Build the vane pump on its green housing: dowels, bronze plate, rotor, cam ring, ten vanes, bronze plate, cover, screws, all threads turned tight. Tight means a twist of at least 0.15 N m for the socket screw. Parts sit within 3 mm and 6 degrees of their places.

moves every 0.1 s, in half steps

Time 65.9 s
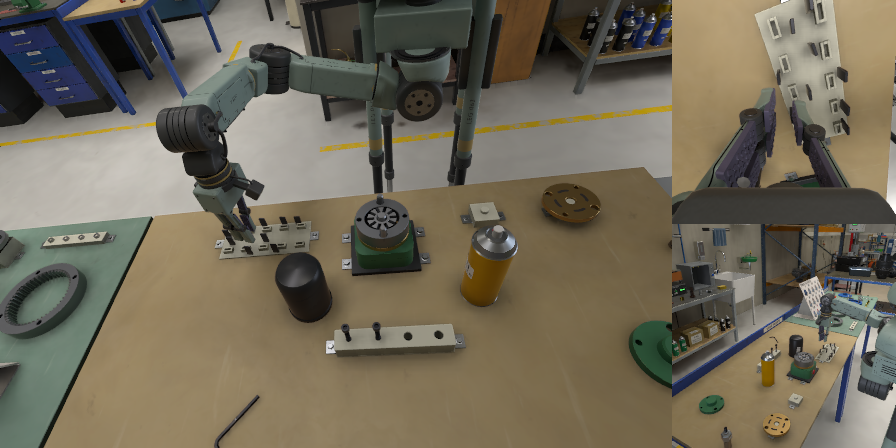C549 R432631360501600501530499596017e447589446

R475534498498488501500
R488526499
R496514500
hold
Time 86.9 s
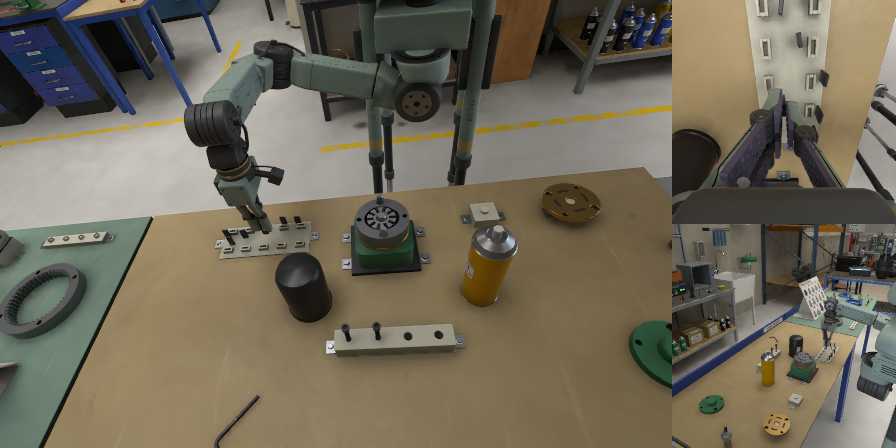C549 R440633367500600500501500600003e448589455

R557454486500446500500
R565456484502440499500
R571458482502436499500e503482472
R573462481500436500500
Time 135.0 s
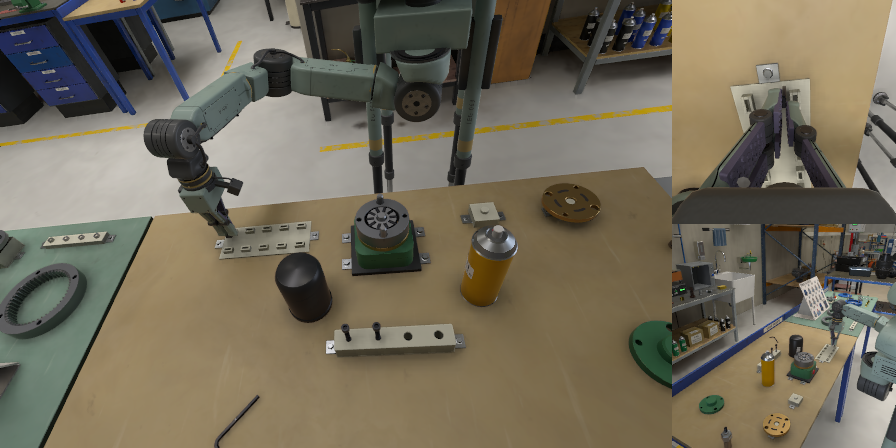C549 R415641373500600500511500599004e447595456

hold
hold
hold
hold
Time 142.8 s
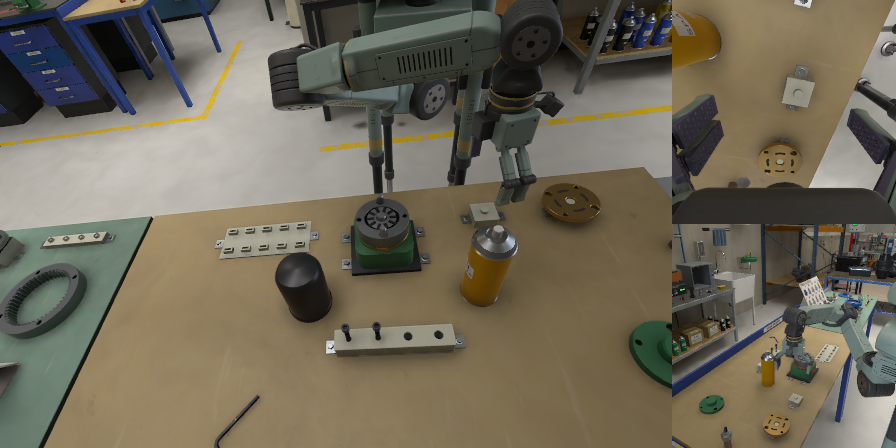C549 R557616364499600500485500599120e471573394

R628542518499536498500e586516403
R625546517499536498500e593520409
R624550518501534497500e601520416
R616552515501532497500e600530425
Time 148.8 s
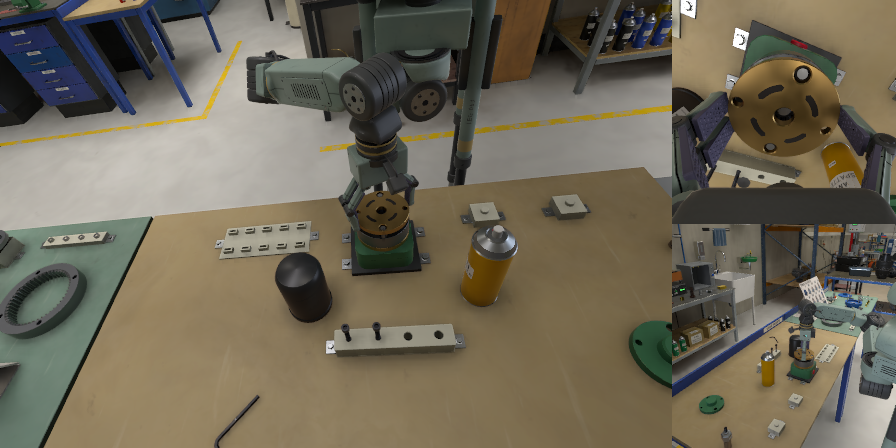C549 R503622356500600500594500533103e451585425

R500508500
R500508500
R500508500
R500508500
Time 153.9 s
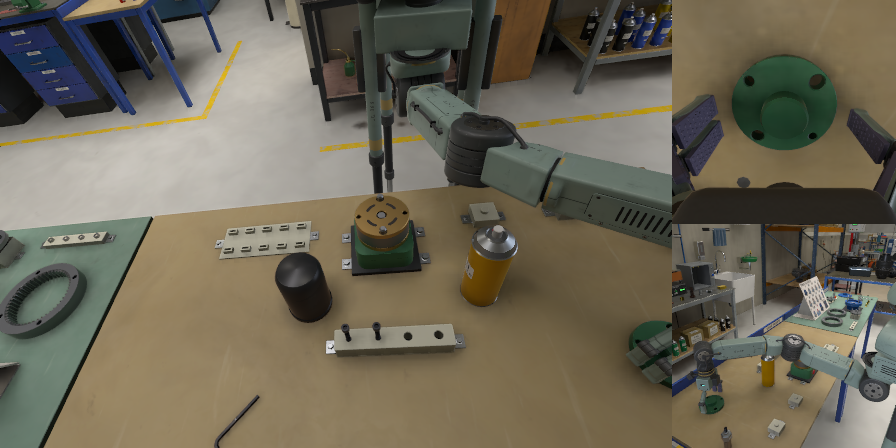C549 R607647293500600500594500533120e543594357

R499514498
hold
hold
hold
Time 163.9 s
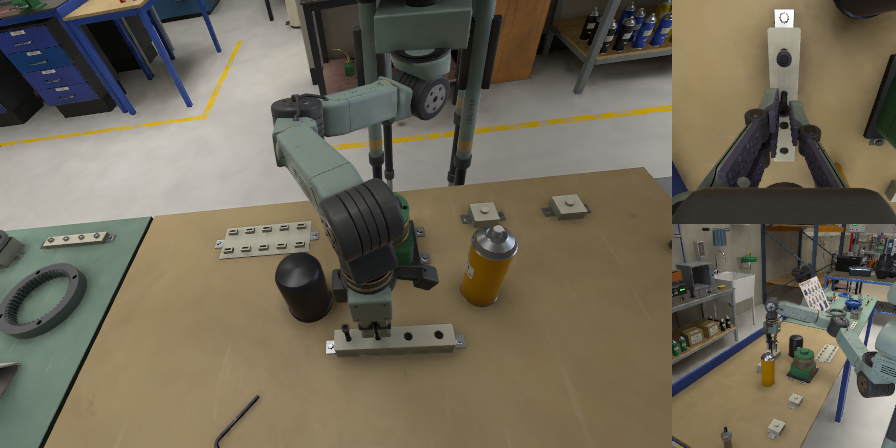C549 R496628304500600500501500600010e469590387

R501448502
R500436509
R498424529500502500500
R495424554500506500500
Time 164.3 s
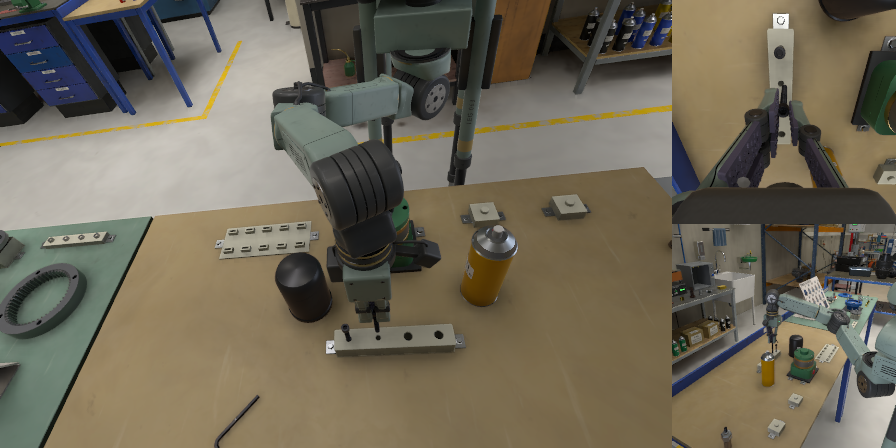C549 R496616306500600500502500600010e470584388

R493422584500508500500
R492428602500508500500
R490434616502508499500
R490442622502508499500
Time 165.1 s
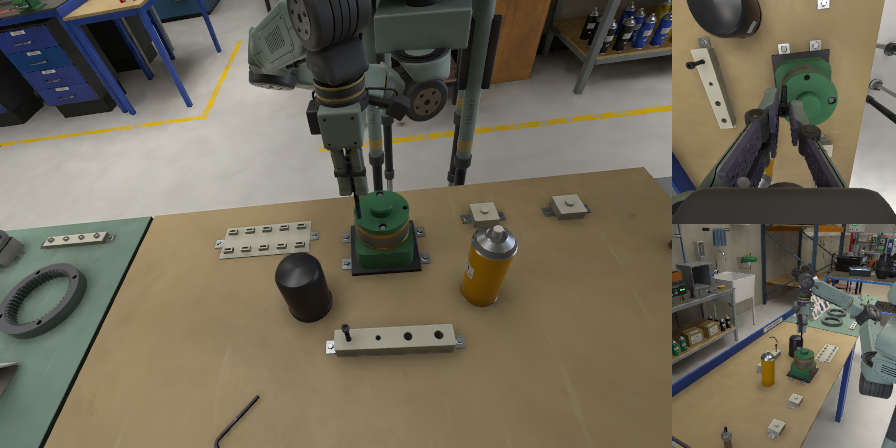C549 R493594349500600499512501599010e456574421

R496520550e490492557
R499522522502502499500e496492537
R501516506e498496516
hold
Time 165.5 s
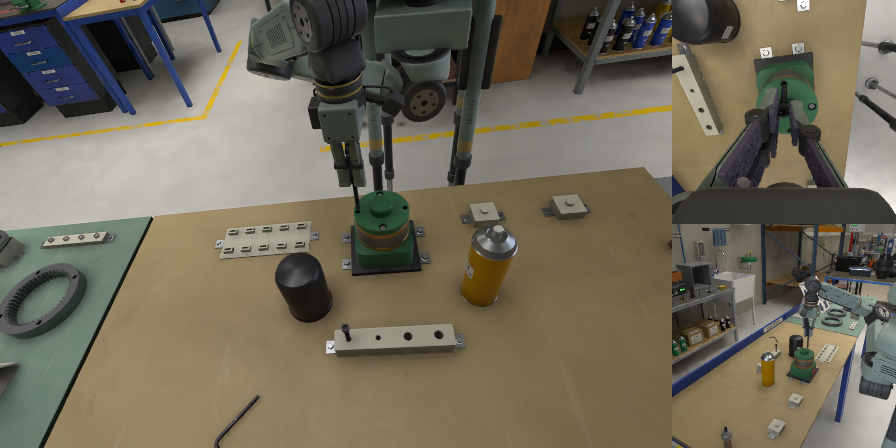C549 R492598356500600500514500599010e455573430

hold
R500500500
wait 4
R499502498
hold
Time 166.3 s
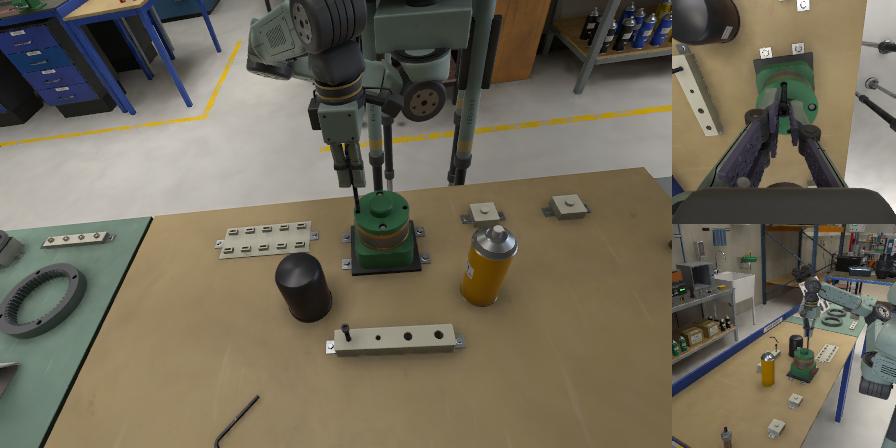C549 R492598356500600500514500599010e455573430

R500500500
hold
R500502500
R499508498
R497512499
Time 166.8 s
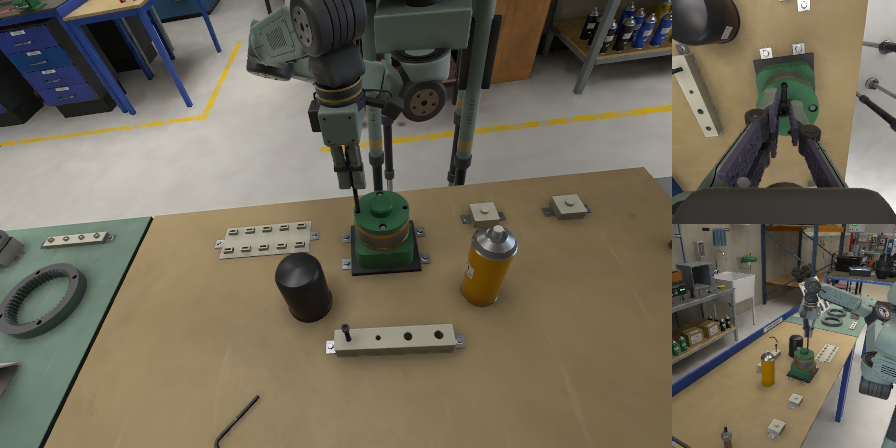C549 R492599356500600500514500599010e455573430

R498512501
R500512500
R500512500
R500512500
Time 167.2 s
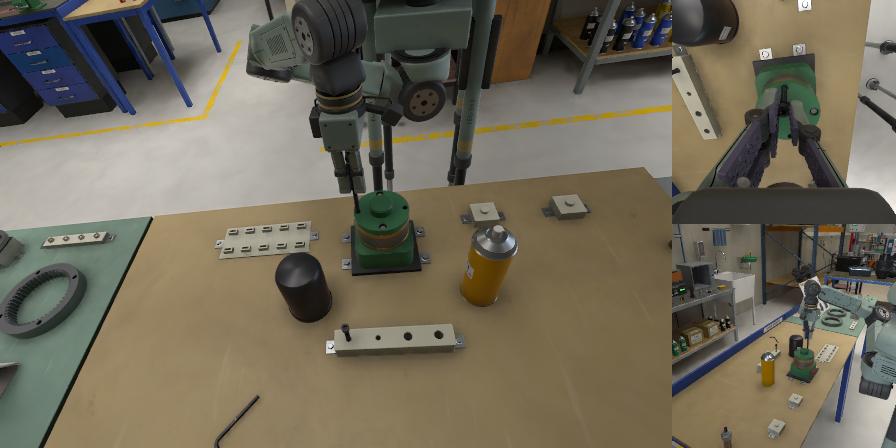C549 R492601356500600500514500599010e454575430

R500512500
R500512500
R500512500
R500512500
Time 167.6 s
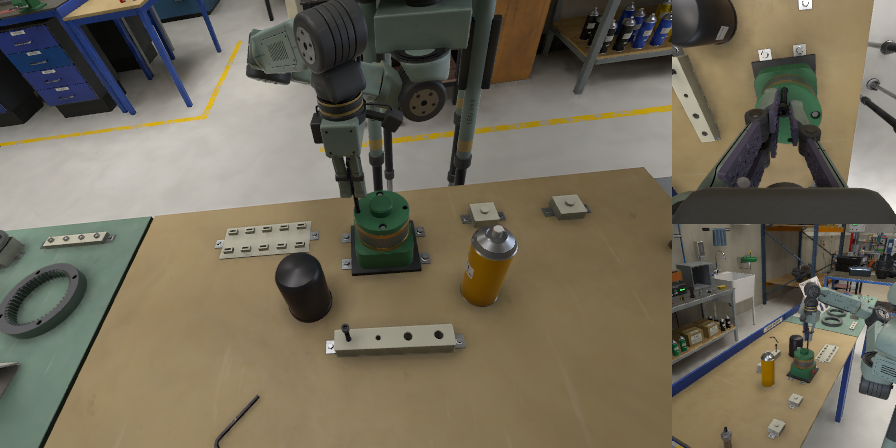C549 R492604356500600500514500599010e453576430

R500510500
R500510500
R500512500
R500512500
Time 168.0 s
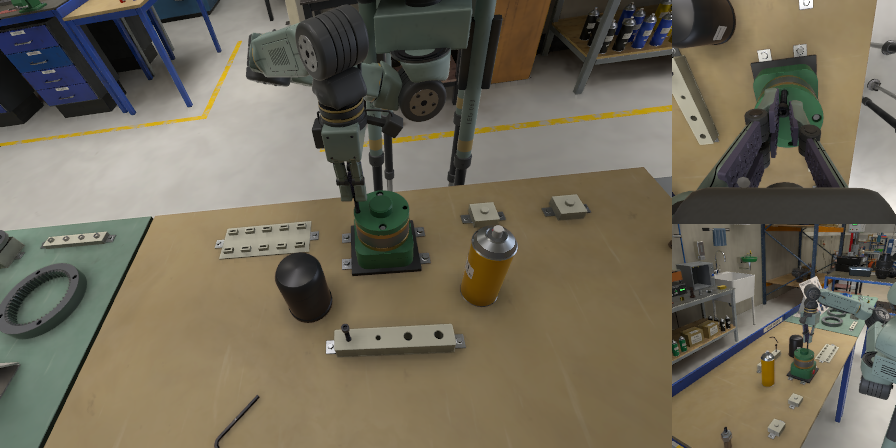C549 R492606356500600500514500599010e453577431

R500512500
R500512500
R498512501
R498512501
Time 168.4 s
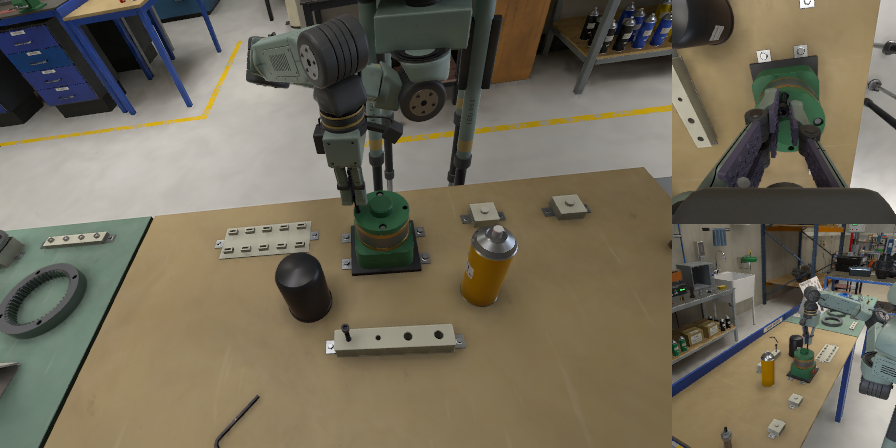C549 R492609356500600500514500599010e452578431

R500512500
R500512500
R500512500
R501512502
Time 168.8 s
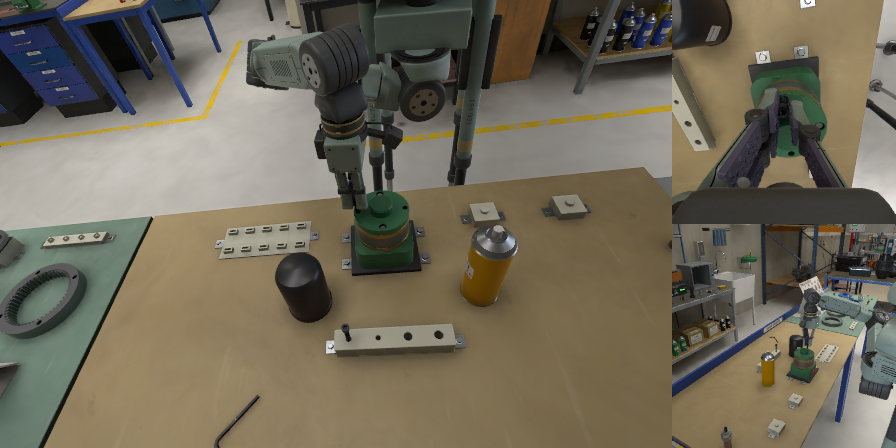C549 R492611356500600500514500599010e452580431

R501510502
R500512500
R500512500
R500512500
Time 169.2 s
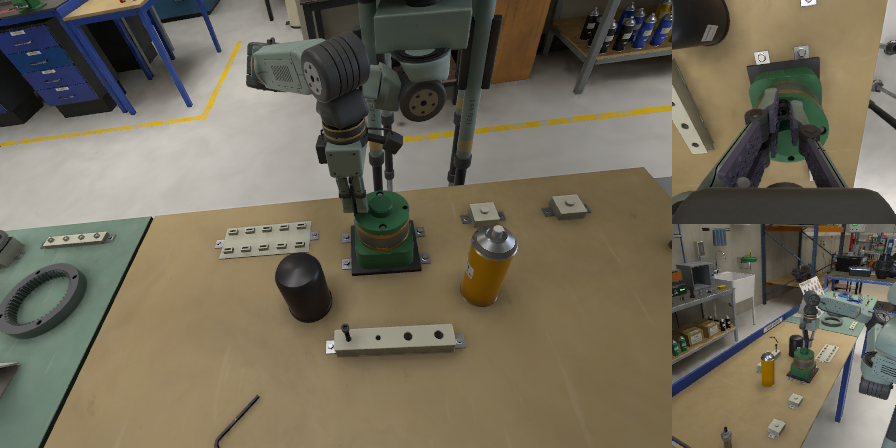C549 R492614356500600500514500599010e451581432

R500512500
R500512500
R500512500
hold
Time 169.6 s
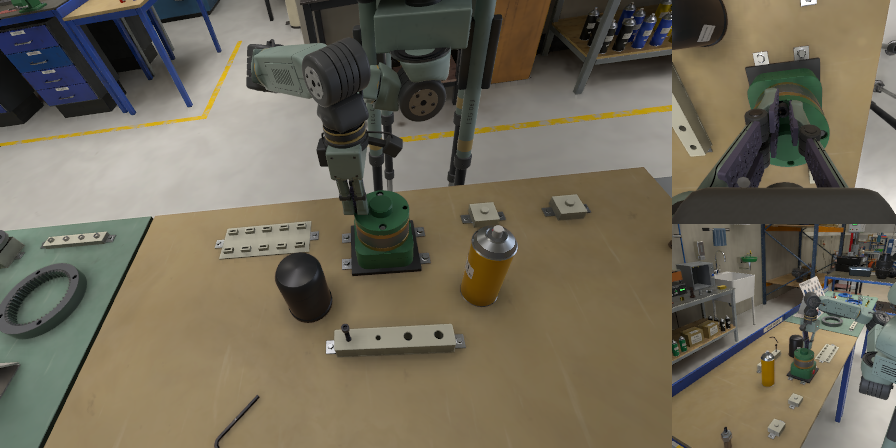C549 R492615357500600500514500599010e451582432

R500500500
hold
hold
hold
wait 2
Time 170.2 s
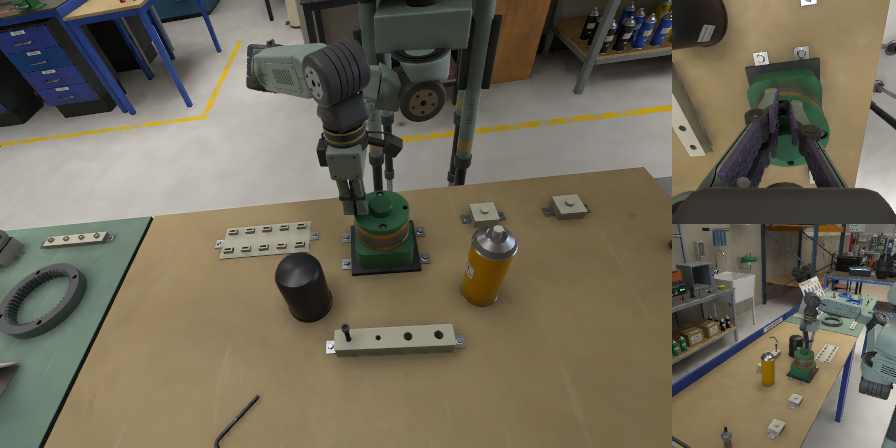C549 R492615357500600500514500599010e451582432

R501500497501530502500
R501500497501564502500
R501500497500590500500
R501500497500602500500
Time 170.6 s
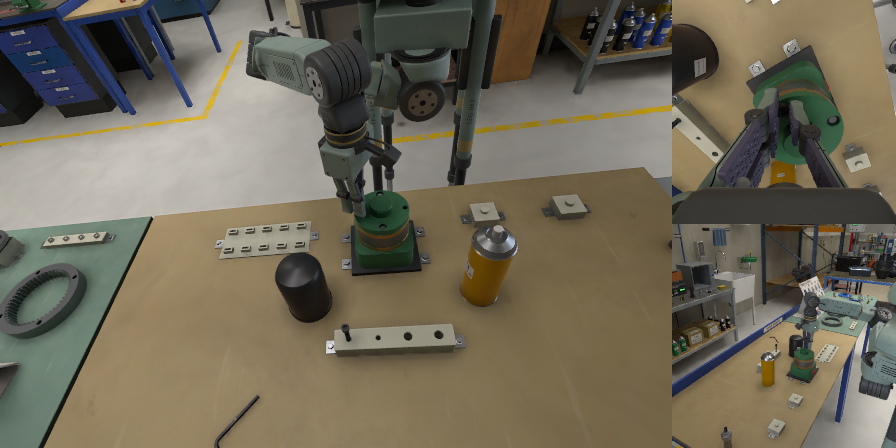C549 R492615357500600500557500582010e452577434

R501500497500608500500e511474510
R501500497500612500500e503494501
R501500497500610500500e500498500
R501500497498610501500e499502498
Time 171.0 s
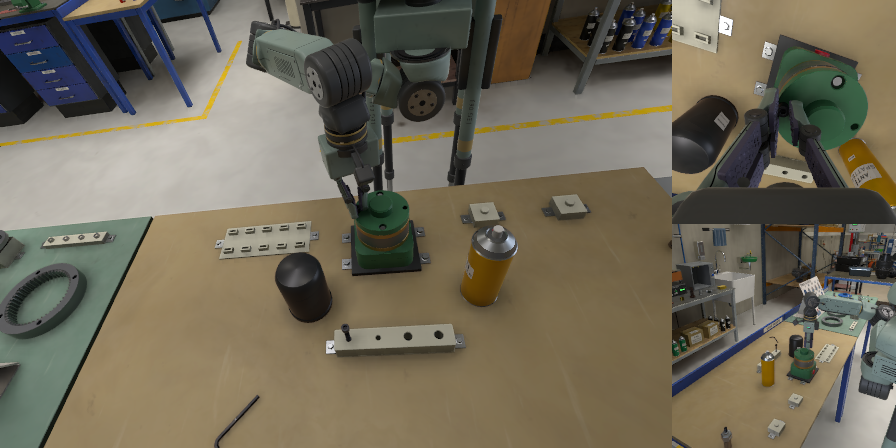C549 R492615356500600501598500519010e454573436

R500500496498610501500e497508497
R500500496498610501500e500500500
R500500496498610501500e499500498
R500500496498610501500e501496502
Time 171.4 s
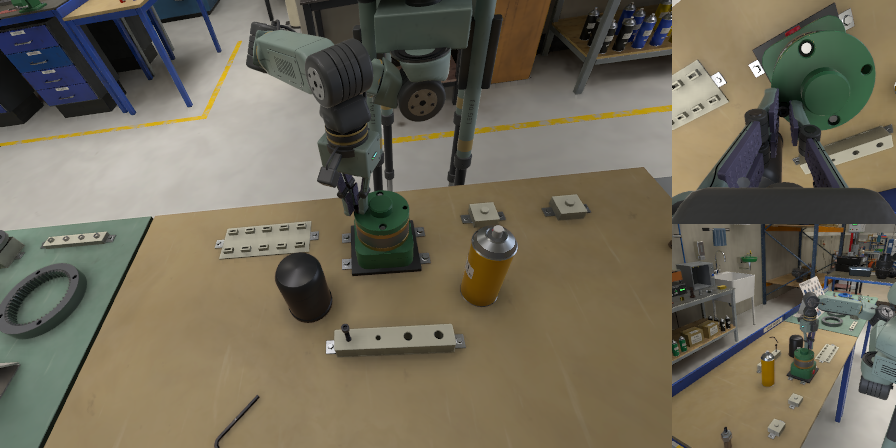C549 R493616356500600501583501445010e454574435

R498500496498612501500e501500502
R499500498498608501500e501500502
R499500498498598501500e501498502
R499500498498580501510e500500500
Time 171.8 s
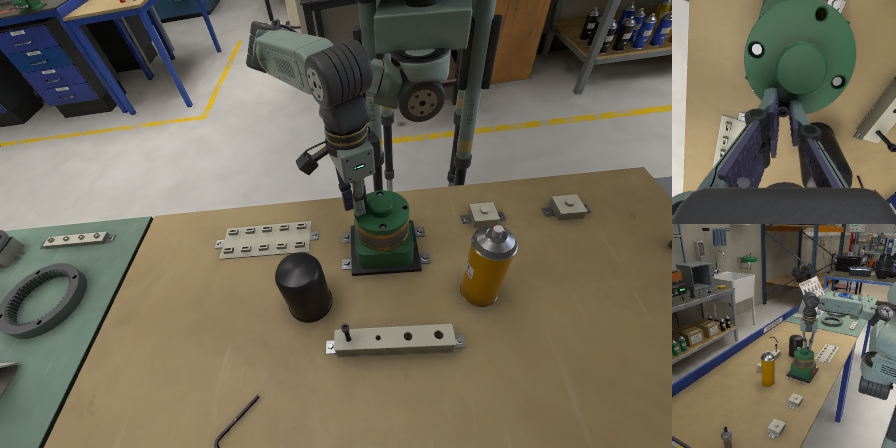C549 R492616356500600501526501404010e454573435

R499500498498554501507
R500500500500526500500
R501502502500482500500
R501502502500440500500
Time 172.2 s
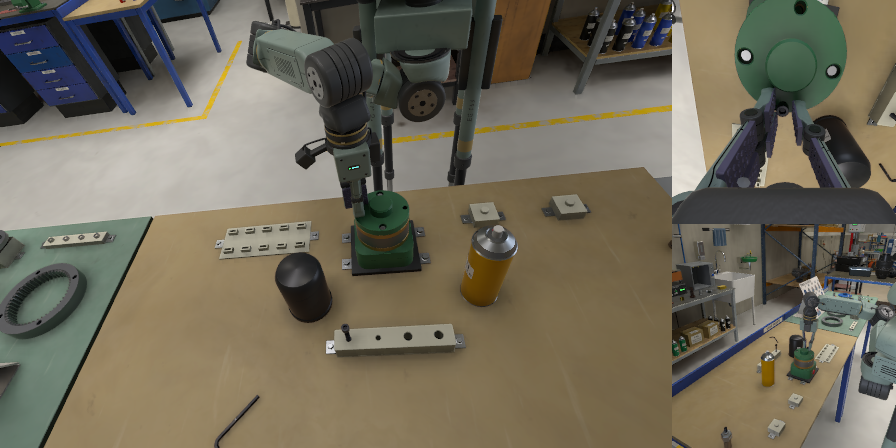C549 R493615356500600500520500402017e454573435

R500504500500410500500e479550477
R500504500500392500500
R500502500500388500500e491528484
R501500502500388500500e499510492
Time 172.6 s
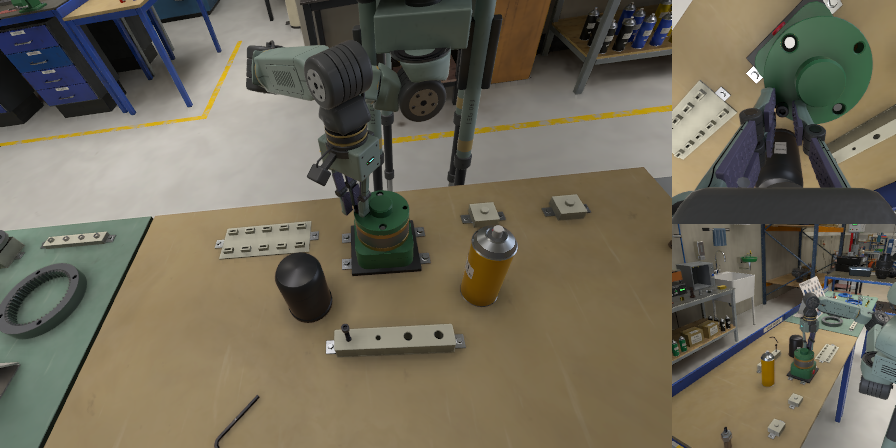C549 R492616356500600500581500442017e451582431

R501500502500384500500e501500497
R503502501502386499500e500500500
R503502501503386501500e501496502
R500500500500386500500e502496504
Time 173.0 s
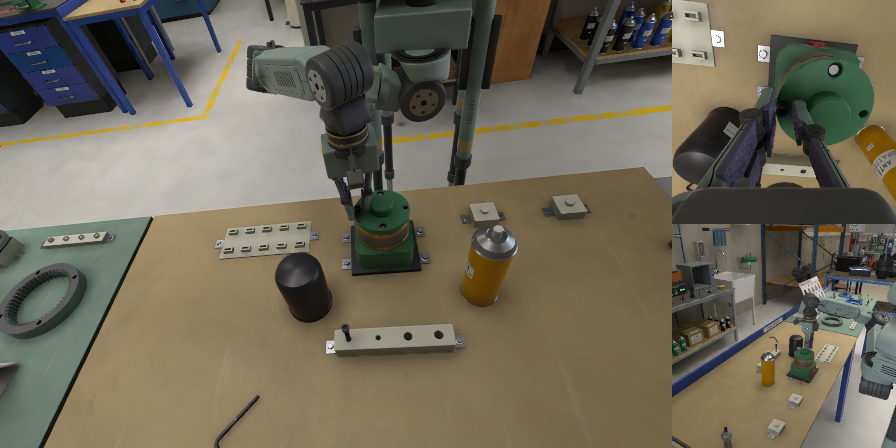C549 R493616356500600500598500519017e451582431

R498500501500386500500e500498504
R499500503500386500500e498504501
R501500502500384500500e501498502
R500502500500390500491e500502500
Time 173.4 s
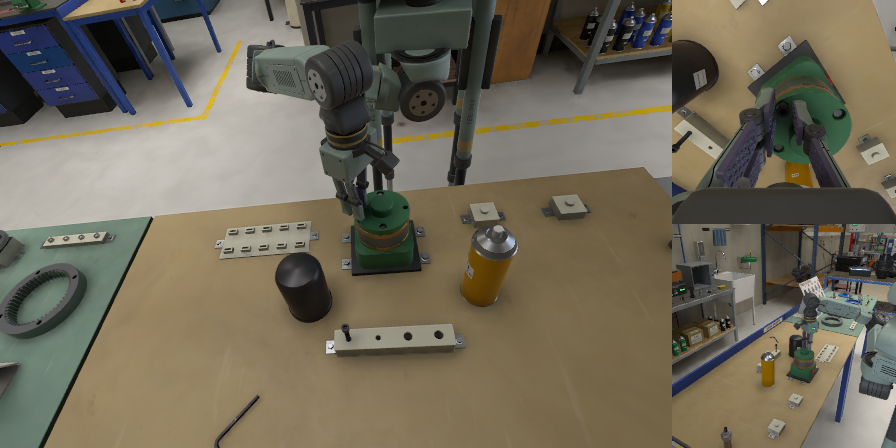C549 R492616356500600500554500584017e451582432

R500502500500400500500e502496504
R500502500500416500500
R498500501500450500500
R498500501500480500500
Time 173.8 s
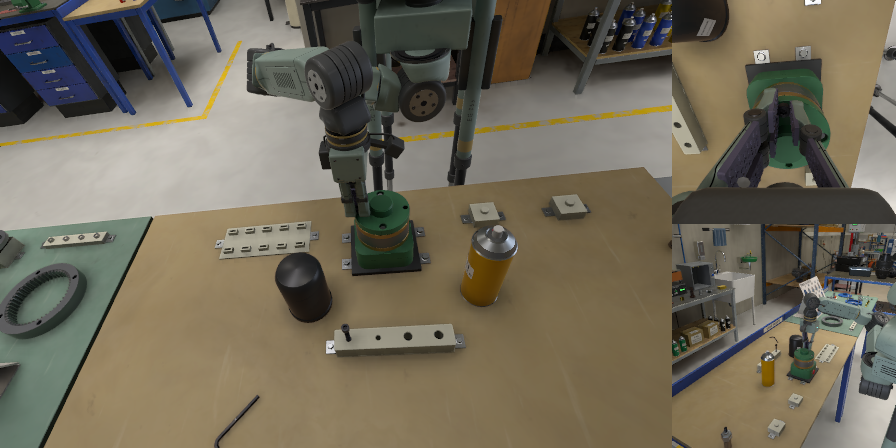C549 R492617356500600500508500600011e450584431

hold
hold
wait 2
R500500500500532500500
R500500500500566500500e512462517
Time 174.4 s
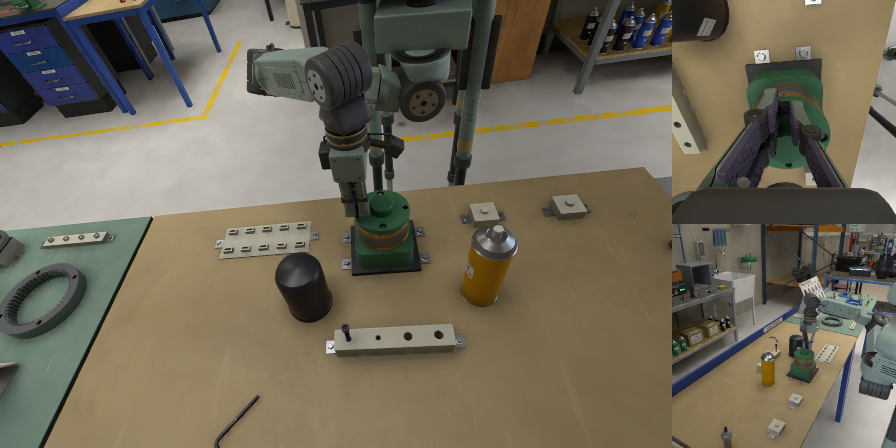C549 R492617356500600500515500599011e450583431

R500500500500592500500
R500500500500604500500
R501500502500612500500e514470511
R501500502500610500500e508484508
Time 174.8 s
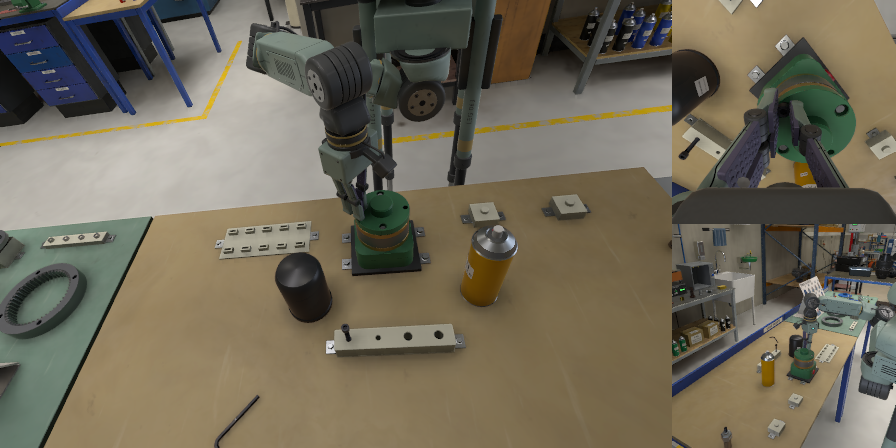C549 R492617356500600500576500565011e453574436

R501500502500610500500e503496501
R501500502500612500500e498506495
R503500501500612500500e498502496
R503500501500612500500e502498499
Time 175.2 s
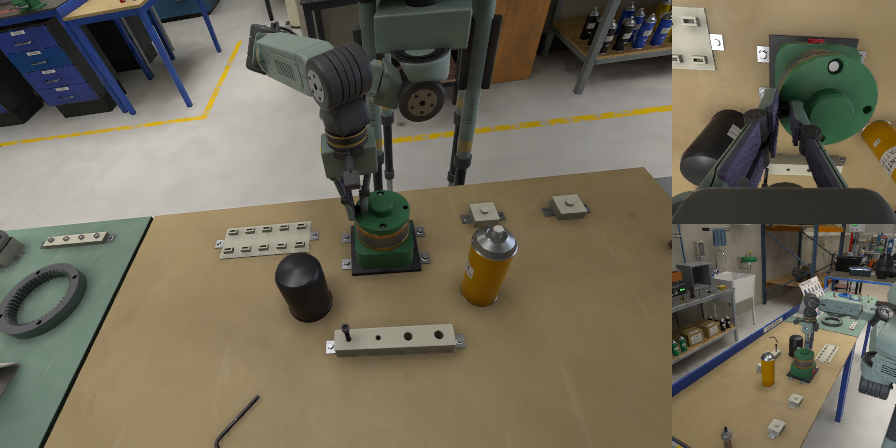C549 R492617356499600500600500493011e454574435

R503500501500612500500e502498499
R503500501500612500500e499502498
R503500501499612498500e497504499
R503500501499610498500e499504498
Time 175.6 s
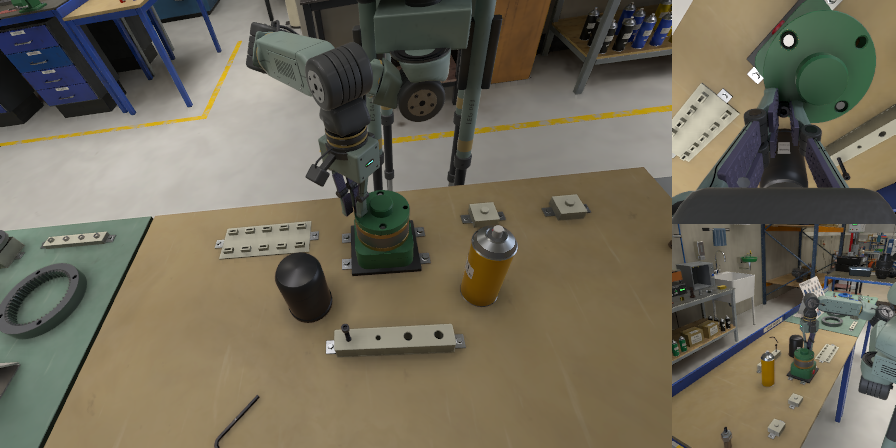C549 R492617356499600500565500424011e454574436

R503500501499598498500e499502498
R504500500500580500510
R504500500500556500506e503490503
hold
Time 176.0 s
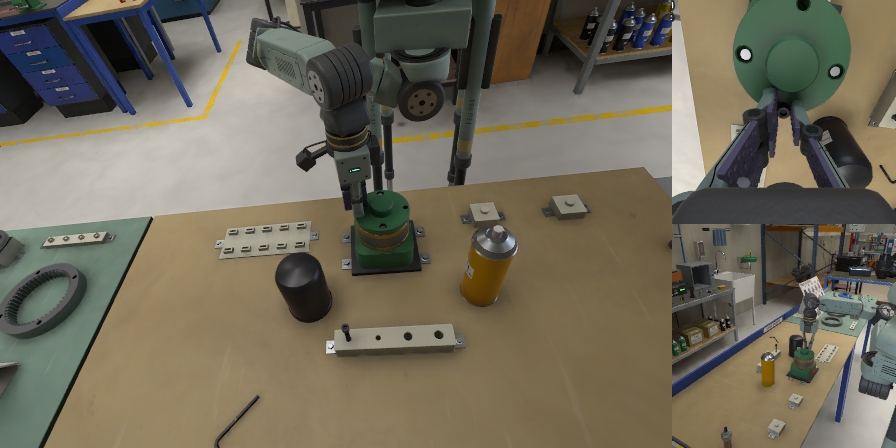C549 R492617356499600500512500401015e454572436

R500500500499480498500e489526490
R500500500500440500500
R500500500502410499500
R502500499502396499500
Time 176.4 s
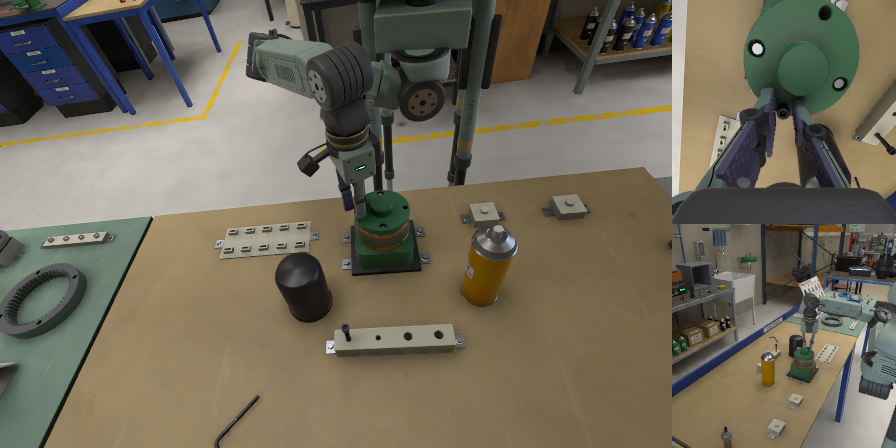C549 R493617356500600500544500410017e452579433

R500500500500388500500e490534482
R500500500500388500500e498508496
R501500502500386500500e502494504
R502500504500386500500e500500500
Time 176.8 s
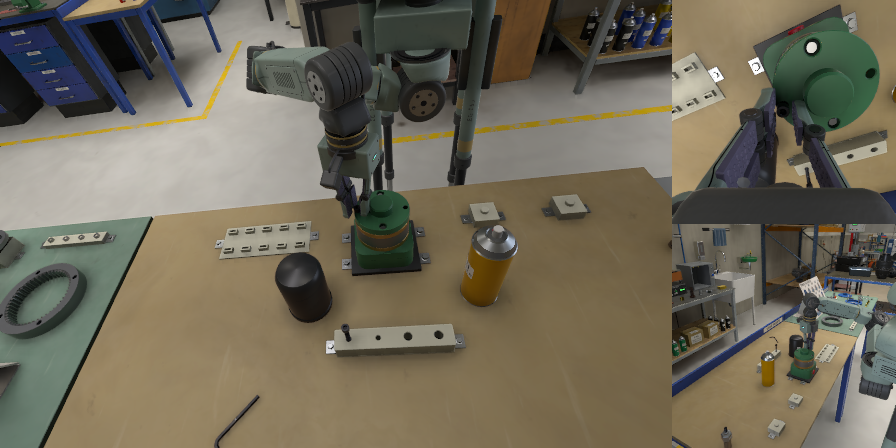C549 R492617356500600500595500469017e451582431

R503500503500386500500e501498502
R500500500500384500500e499504498
R500500500502386499500e500500500
R501500502502386499500e501496502
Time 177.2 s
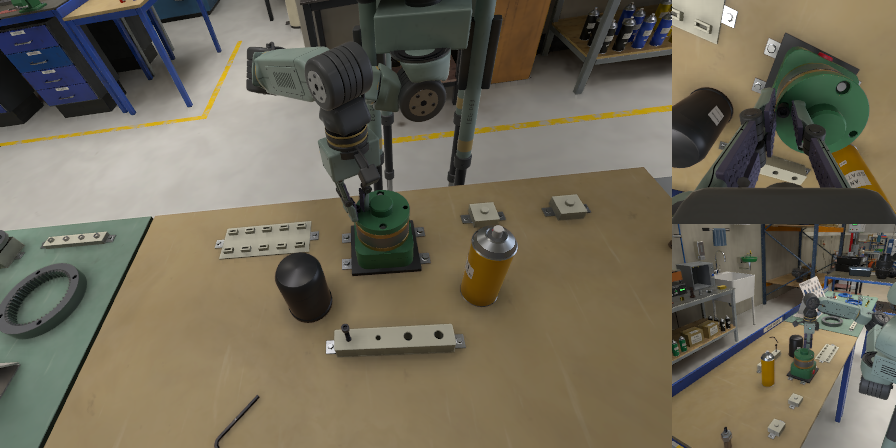C549 R492617356500600500588500547017e450583431

R501500502500386500500e500502500
R498500501500388500491e499500503
R498500501500400500500e499504498
R500498500500418500500e502490505
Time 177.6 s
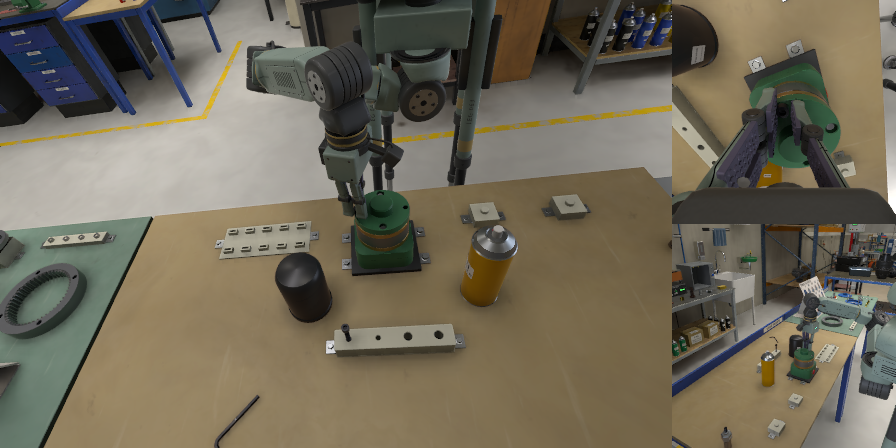C549 R492617356500600500530500596012e450583432

R503500501500450500500e505484507
hold
hold
hold
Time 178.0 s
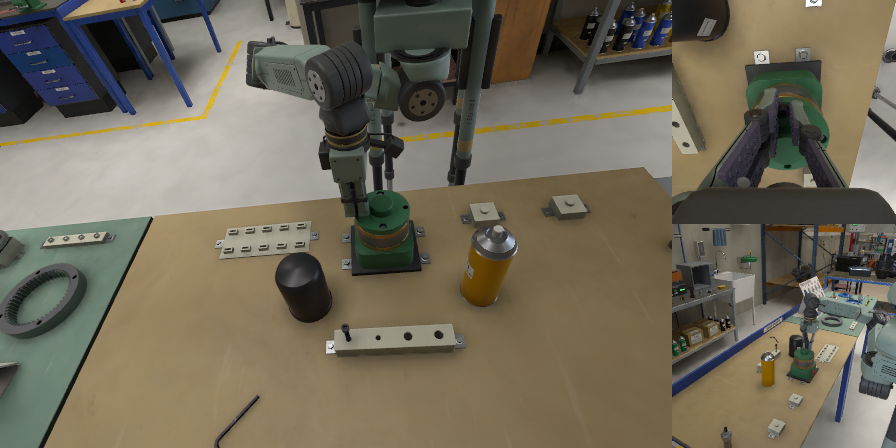C549 R492617356500600500508500600011e451581433

R503500501500532500500
R503500501500566500500
R503500501500594500500
R503500501499606498500e512474512
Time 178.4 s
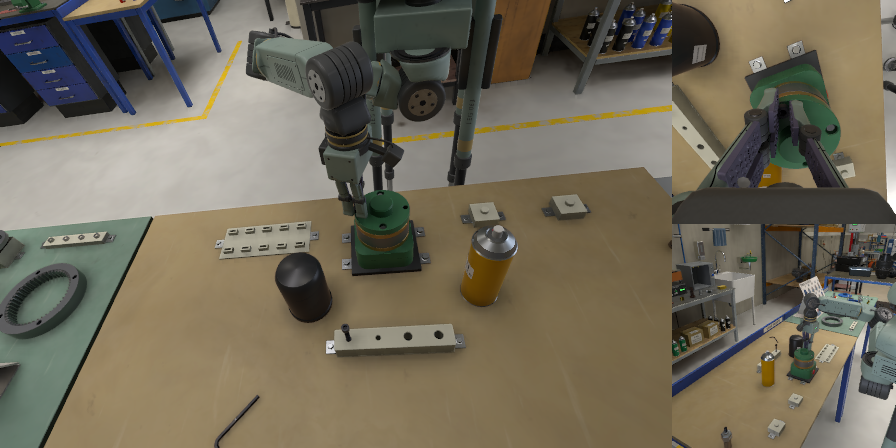C549 R492617356499600500544500590011e453576435

R503500501499612498500e508486508
R503500501499614498500e503496501
R502498499500614500500e501498497
R502498499500612500500e499500498
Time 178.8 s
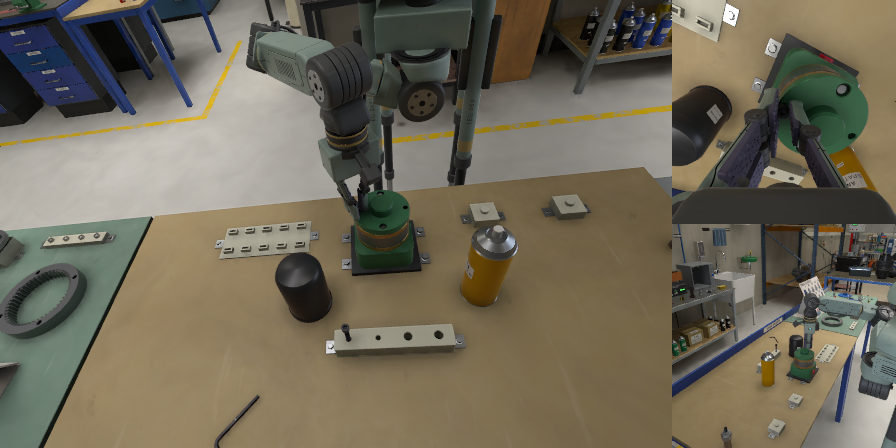C549 R492617356500600500595501532011e454574436

R502498499500612500500e499502498
R502498499500612500500e499502498
R500498500500612500500e503494501
R500498500500614500500e500498500
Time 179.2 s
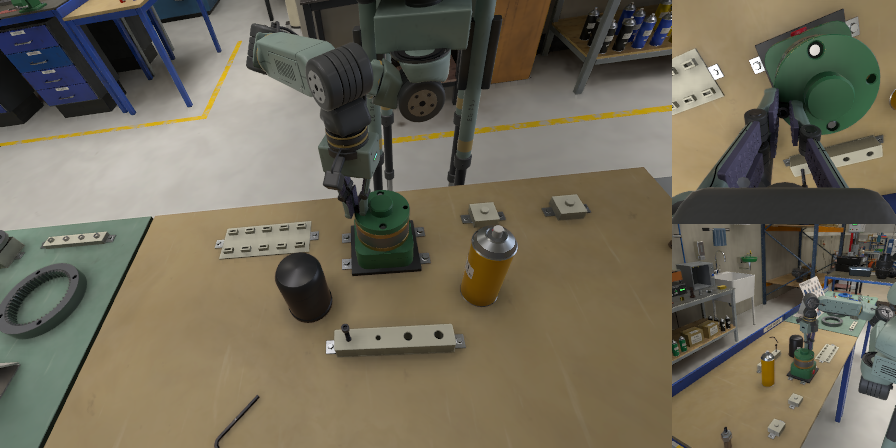C549 R492617356500600500589501455011e454574435

R500498500500612500500e502494504
R500498500500608500500e501498502
R500498500498600501500e497506499
R500498500498582501506e495510498
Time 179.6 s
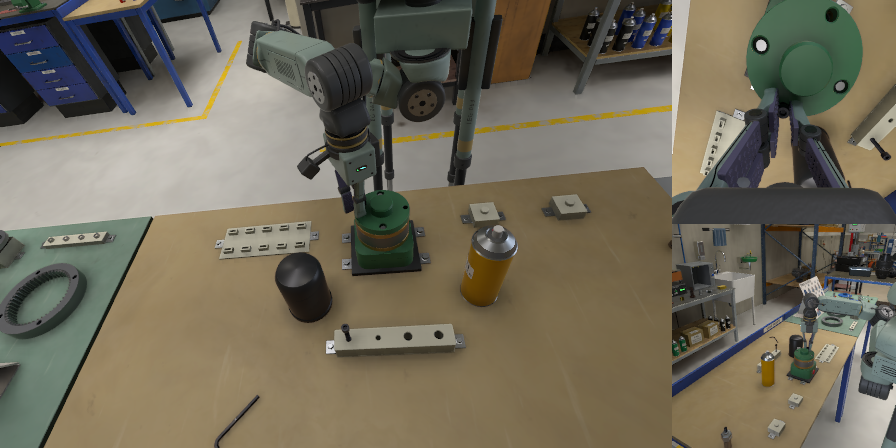C549 R492617356500600500534500406011e454574435

R501498502500556500500
R501498502500528500500
R500498500500482500500
R500500500500440500500
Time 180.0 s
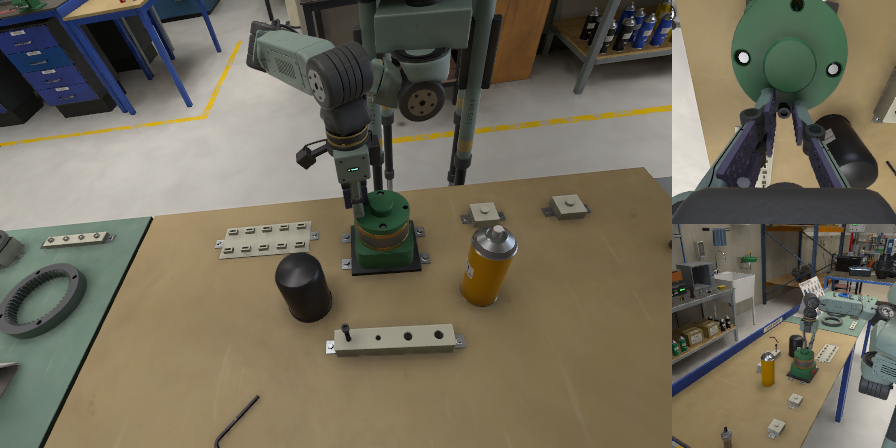C549 R492616356499600500514500401017e454574435

R500502500500410500500
R500502500502394499500
R500500500502386499500e490532482
R502500499500386500500e496516491
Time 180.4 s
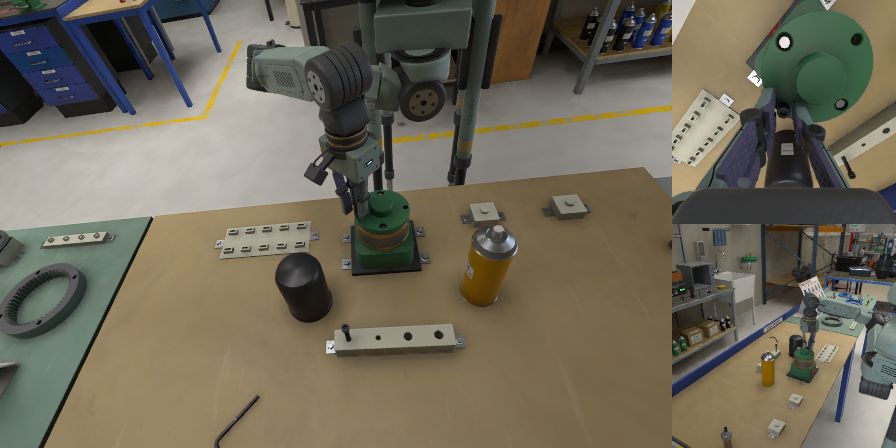C549 R492617356500600500575500434017e451582431

R501500502500386500500e499504498
R501500502500386500500e501498502
R501500502502386499500e502494504
R501500502500386500500e502494504
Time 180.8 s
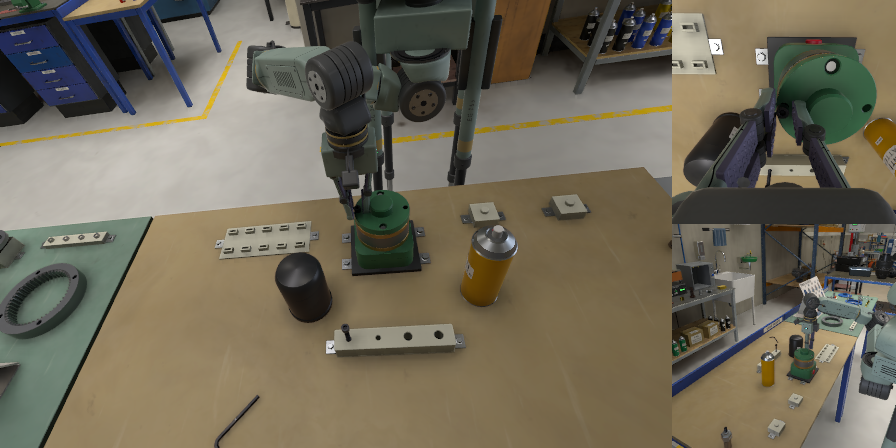C549 R493616356500600500600500509017e451582432

R500500500500386500500e500496504
R501500502500386500500e497506499
R500500500500386500500e501498502
R500500500500390500492e500502500
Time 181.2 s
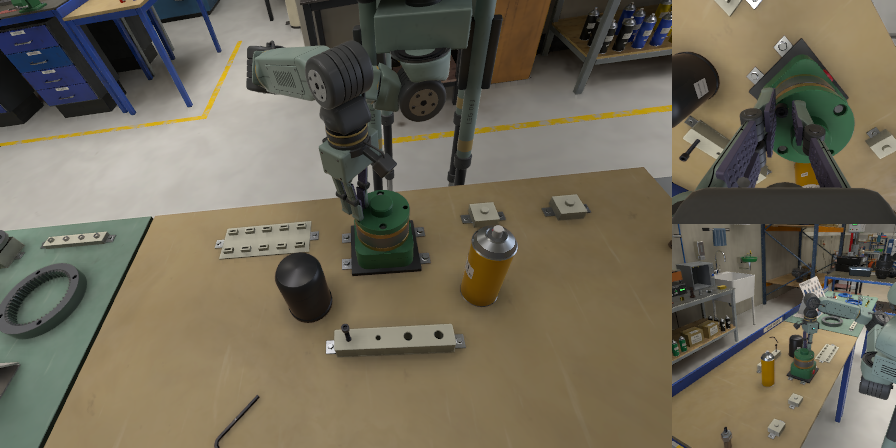C549 R493617357500600500563500578017e450582432

R498500501500398500500e502494504
R498500501500416500500
R501500502502452499500
R501500502502480499500
